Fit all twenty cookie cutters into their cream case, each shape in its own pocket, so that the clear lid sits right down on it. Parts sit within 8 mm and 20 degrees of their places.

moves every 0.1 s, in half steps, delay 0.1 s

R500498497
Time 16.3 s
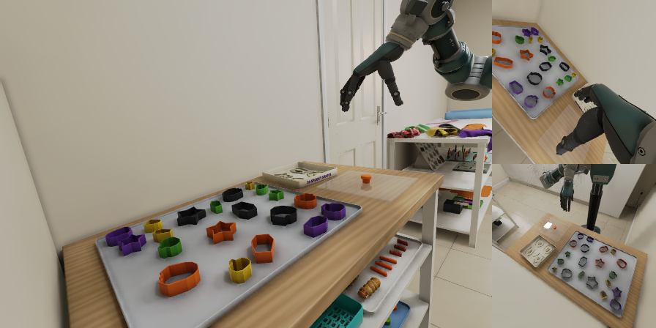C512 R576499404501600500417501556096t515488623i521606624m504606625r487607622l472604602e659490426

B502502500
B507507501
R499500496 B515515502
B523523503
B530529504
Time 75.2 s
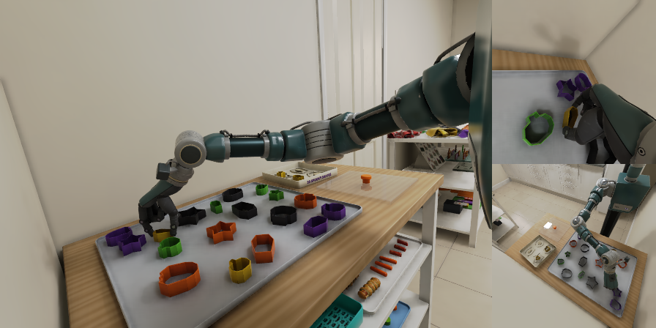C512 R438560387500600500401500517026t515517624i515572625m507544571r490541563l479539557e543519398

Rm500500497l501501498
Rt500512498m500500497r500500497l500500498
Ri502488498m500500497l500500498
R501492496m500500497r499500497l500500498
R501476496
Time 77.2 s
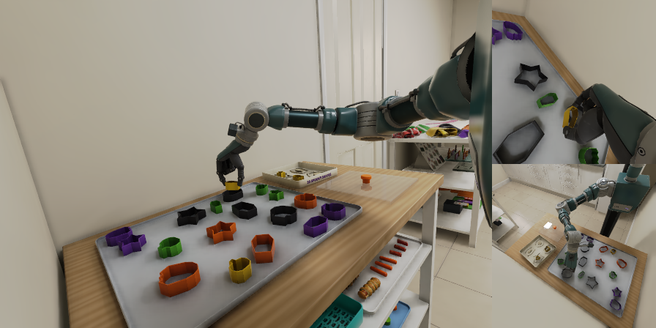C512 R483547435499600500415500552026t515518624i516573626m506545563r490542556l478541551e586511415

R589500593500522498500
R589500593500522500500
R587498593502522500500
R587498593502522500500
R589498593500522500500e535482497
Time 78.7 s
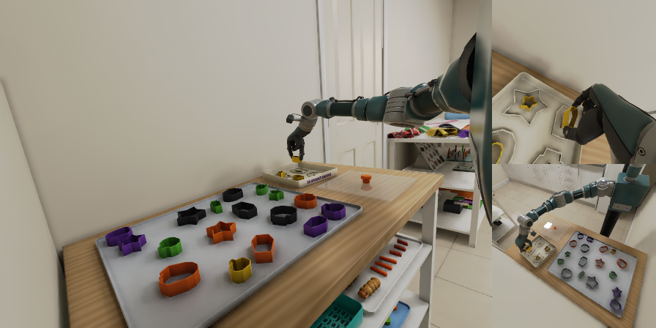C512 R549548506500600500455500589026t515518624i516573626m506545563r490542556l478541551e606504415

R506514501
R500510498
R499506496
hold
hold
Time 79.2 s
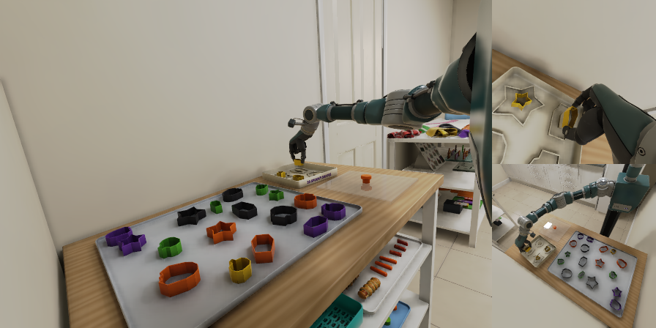C512 R551552507500600500456499590026t516518624i516572626m506545563r490543556l478541551e605506414

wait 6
Rt500512499
hold
hold
hold
hold
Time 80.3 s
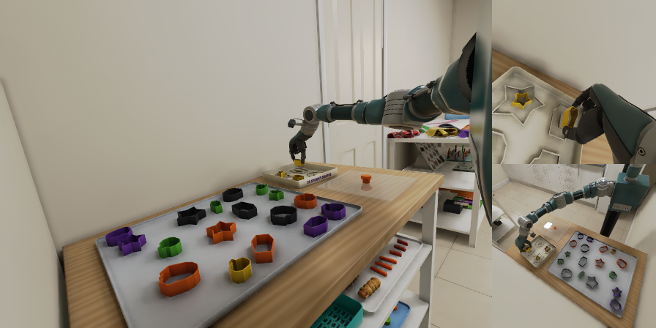C512 R551552507500600501456499590026t515518625i516572626m506545563r490543556l478541551e605506414

hold
R501496494
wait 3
R499500496498498500500
R498502498
R498502498
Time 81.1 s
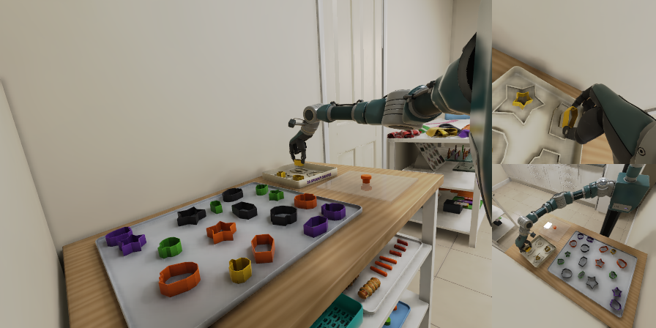C512 R551552507500600500455500590026t515518625i516572626m506545563r490543556l478541551e605506414

R500504498
R501508496
R501508496
R499508496
R499508496
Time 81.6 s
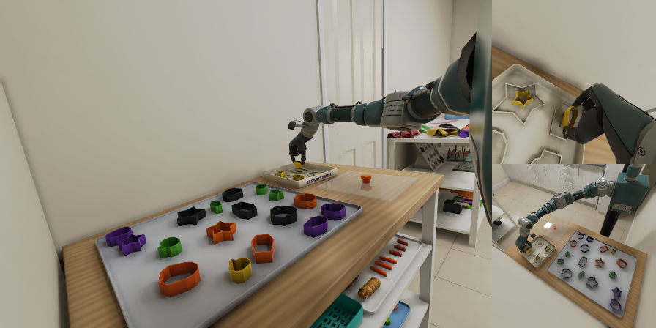C512 R551554508500600500455500590026t515518625i516572626m506545563r490543556l478541551e604506414

R501508496
R503508496
R501508496
R501508496
R501508496
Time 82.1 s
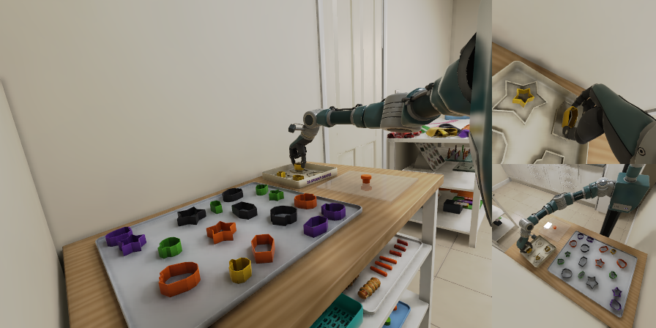C512 R551557507500600500455500589026t515518625i516572626m506545563r490543556l478541551e604508414

R501508496
R501506496
R501504496
hold
R499500496
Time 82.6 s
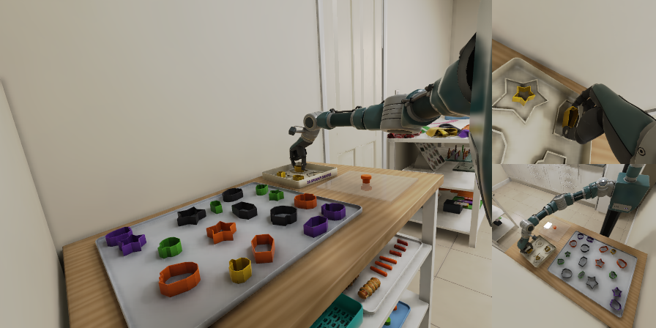C512 R551559508500600500455500590026t515518625i516572626m506545563r490543556l478541551e603508414

hold
hold
hold
Rt500506499i501494499
Rt500499500i500499500
Ri500501500
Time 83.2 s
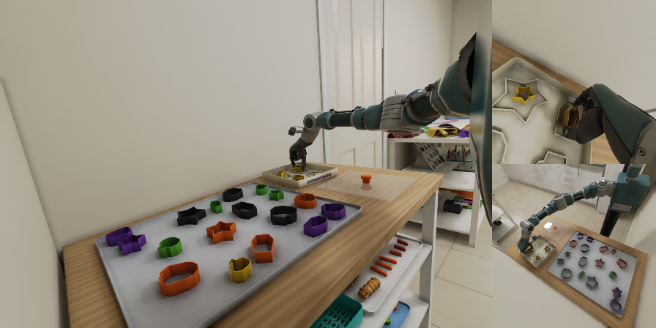C512 R551560508500600500455500590027t515517625i516573626m506545563r490543556l478541551e603509414

Rt500499500i500502500
Rt500498500i500502500
Rt500497500i500503500
Rt500493500i500508500m500499504r500499502l500500502
Rt500495500i500508500m500499506r500498506l500499503
Rm500500506l501498506
Rm500500506r500499503l500499504
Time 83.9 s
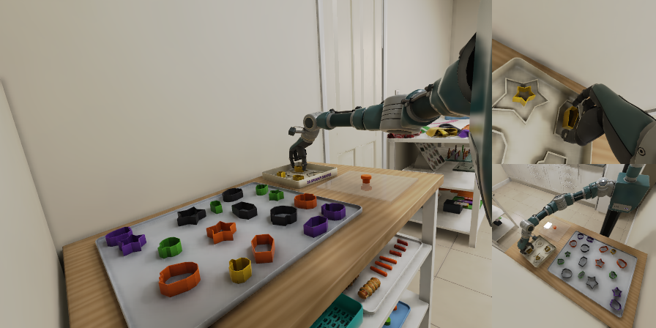C512 R551560508500600500455500590037t515510625i516582626m506544566r490541558l478541552e603509414

R501490494m500500505r500500502l500500503
R501474494m500499504r500500502l500500502
R500458492500498500500e504480503
R497446485500496500500r500500502l501500502
R489448465500492500500m500500501r500500502
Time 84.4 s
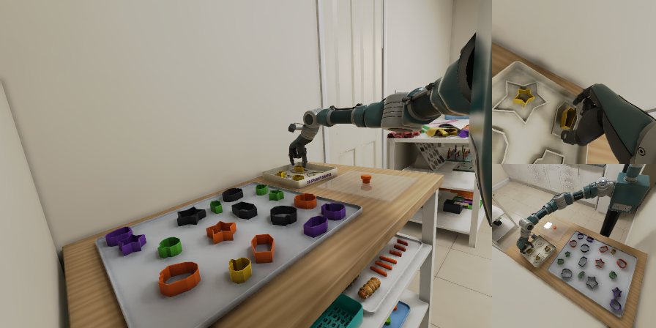C512 R551555507500600500455500589039t515509625i516583626m506543574r490541563l478540558e605506414

R478462436500486500500r500500502
R467480408500480500500l500499501
R460490386500474500500
R455498371500470500500
R451500366498470500500
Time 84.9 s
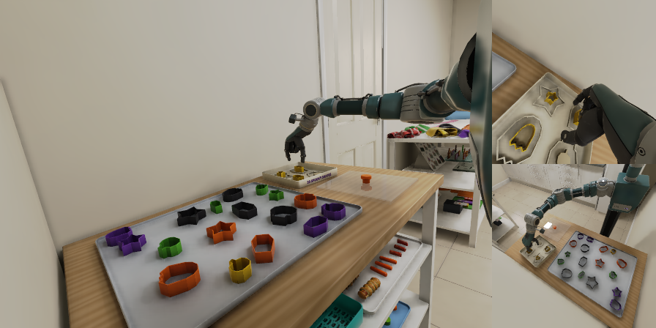C512 R544547489500600500442500582039t515509625i516583626m506543574r490540566l478539560e617503411

R451500368498470502500
R451498368498468502500
R453498368498468500500e518488493
R451498368498470500500
R451498370498470502500
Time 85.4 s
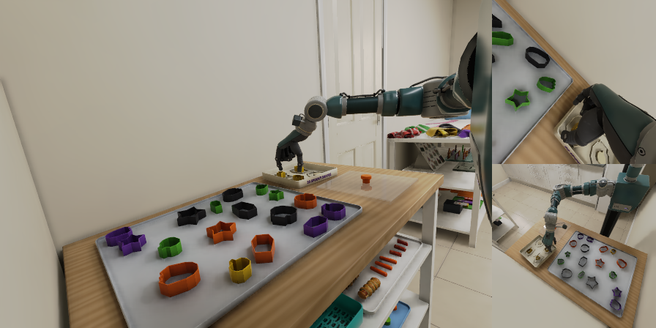C512 R531547454501600500422500562039t515509625i516583626m506543574r490540566l478539560e626500408

R451500368498468502500
R451500368500468500500
R453500370500470500500
R453498370498470500500
R453498370498470500500
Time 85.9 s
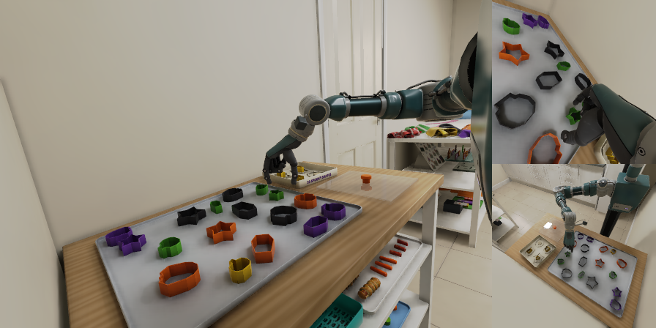C512 R517547420500600501407500537039t515509625i516583626m506543574r490540566l478539560e622503410

R452498372500470502500e440524514
R452498372500470502500
R453500370500470500500
R453504370500470500500
R455510371500470500500
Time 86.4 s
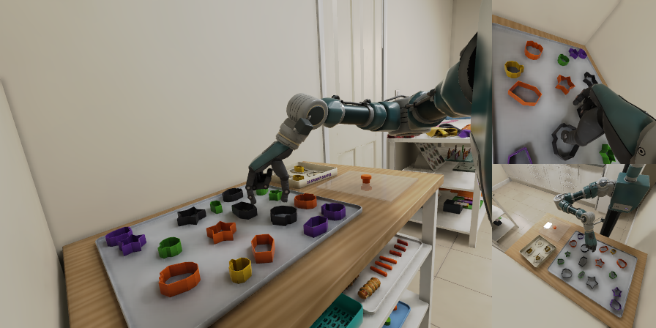C512 R504547385500600500401500510039t515509625i516583626m506543574r490540566l478539560e604512413

R454516373500470500500
R457520381500472500500
R462522396500474500500e414528481
R471518419500480502500
R480512445500488502500
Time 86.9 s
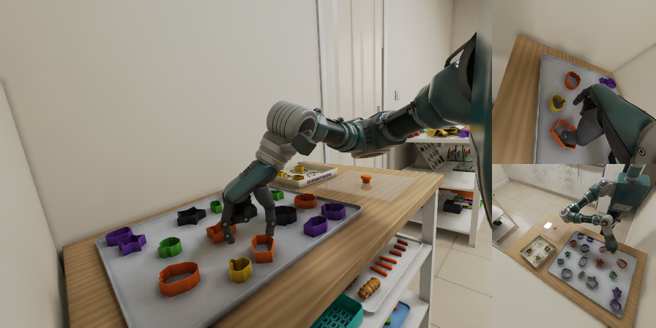C512 R492552353501600500401501483039t515509625i516583626m506543574r490540566l478539560e576522410

R490506467498494500500
R495502485
hold
hold
hold
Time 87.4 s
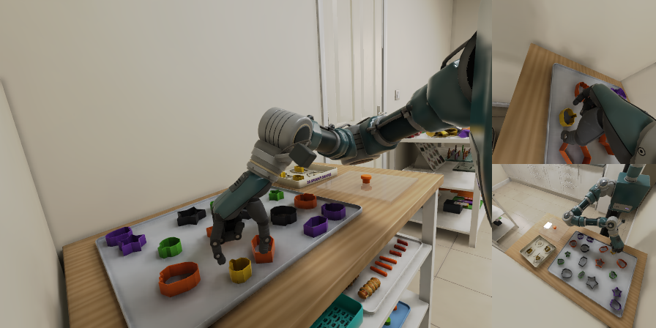C512 R489554345500600500403500477039t515509625i516583626m506543574r490540566l478539560e569525408

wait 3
R500500498
hold
R500500498
R500500498
hold
R500502498t500502500i499498500
R495512497t500504500i499496500
R491524494502500500500i500496500
R491526494t500504500i500495500
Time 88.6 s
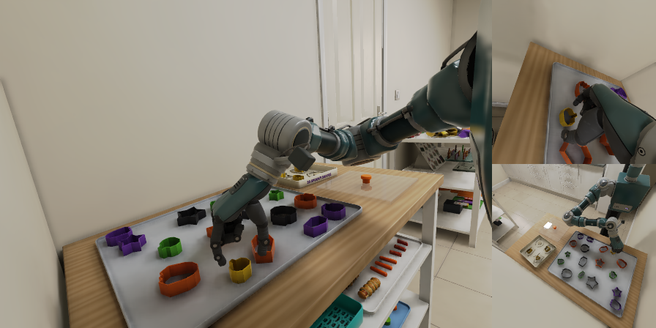C512 R488555345500600500403500478035t515512625i515581626m506543574r490540566l478539560e570525407

R497524495t500503500i500495500
R501516496t500504500i500495500
R500508498t500504500i500494500
Rt500504500i500494500
Rt500505500i500494500
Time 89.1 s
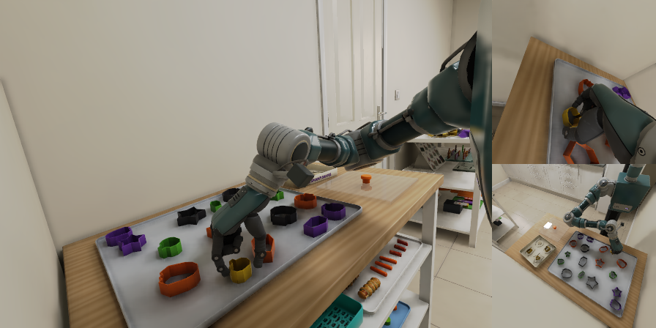C512 R487560345500600501403500477026t515517625i515573626m507543574r490540566l478539560e570528406

Rt500505500i500494500
Rt500501500i500496500
Rt500504499i500494499m500500499
Rt500509498i501491497m500500497r500500497l501500498
R500498498t501512498i502489497
R500484498t501513498i502488497m500500497r500500497l501501497
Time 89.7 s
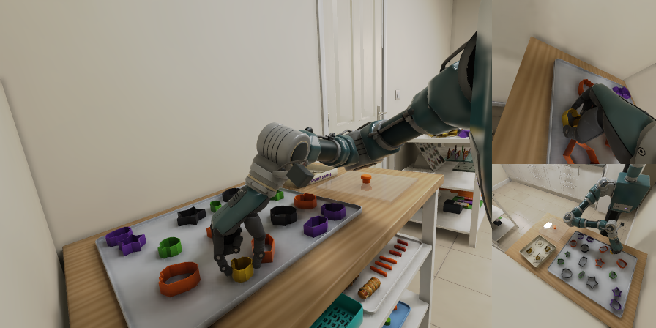C512 R487560345500600500403500477021t515519625i515568626m507543573r490540565l479539559e570528406

R500468498m500500497r500500497
R502452500t501513498m500500497l501500497
R505446505m500500497r500500497l500500498
R515454526500502500500i501488497m500500497l500500498
R529470549m500500497r500501497l500500498
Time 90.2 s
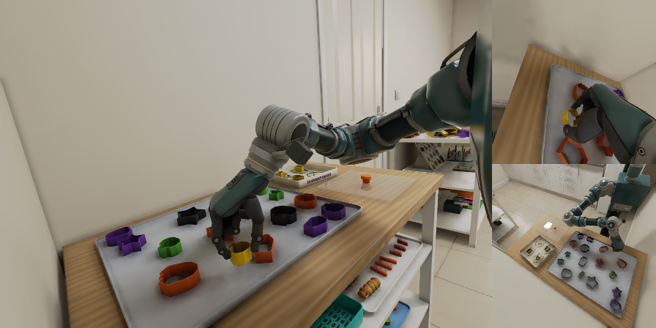C512 R488551346500600500403500478020t515520625i515568625m507543568r490540561l479539555e568523408

R544486574500504500500m500500497l500501498
R554496595500506500500
R559500604500506500500m500501498r500501498l500501498e629462516
R560502606500506500500e627456505
R560500606500508500500e622456494
